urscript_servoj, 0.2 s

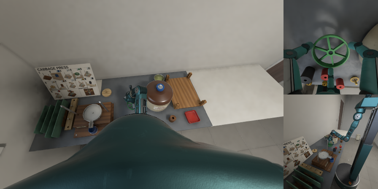R joints 7 8 103 38 -95 117, 444 25 57, 0 0 -100, -42 -91 0, 106, tips 0 -62 153, 54 31 153, -52 30 153. Torso joints 725. Base. Camera 96 -8 803, 49 -6 -87, -11 -99 0
servoj([0.1167, 0.1349, 1.8038, 0.6627, -1.6622, 2.0434])
rq_move(72)
set_thumb([0.000, -0.062, 0.153])
set_index([0.054, 0.031, 0.153])
set_middle([-0.052, 0.030, 0.153])
set_torso([0.725])
set_base([0.000, 0.000, 0.0000])

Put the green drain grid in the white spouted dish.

servoj([0.1030, 0.1434, 1.8020, 0.6576, -1.6575, 2.0608])
rq_move(97)
set_thumb([0.000, -0.058, 0.153])
set_index([0.045, 0.026, 0.153])
set_middle([-0.043, 0.025, 0.153])
set_base([0.000, 0.000, 0.0002])
